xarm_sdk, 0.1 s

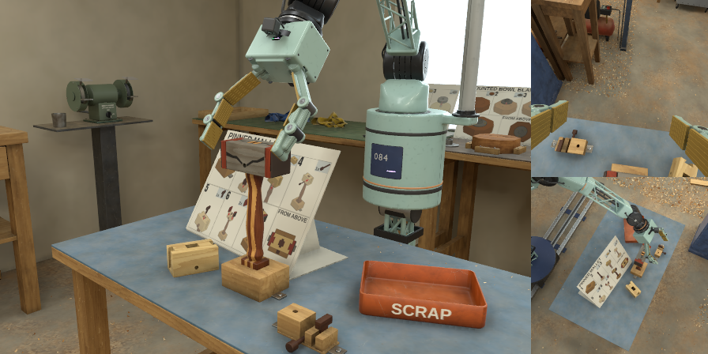R 1115 256 314, 62 1 -79, 1 -100 -1, 160. Base. Camera 1706 853 463, -72 -66 -23, -68 74 0
arm.set_servo_cartesian([1115.2, 256.0, 313.8, -179.3, -38.1, 0.0])
arm.set_gripper_position(773)
base.move(0.0, 0.0, 0.0)

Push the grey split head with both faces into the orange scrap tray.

arm.set_servo_cartesian([1106.1, 243.7, 326.8, -180.3, -40.9, 0.2])
base.move(-0.1, 0.0, 0.0)
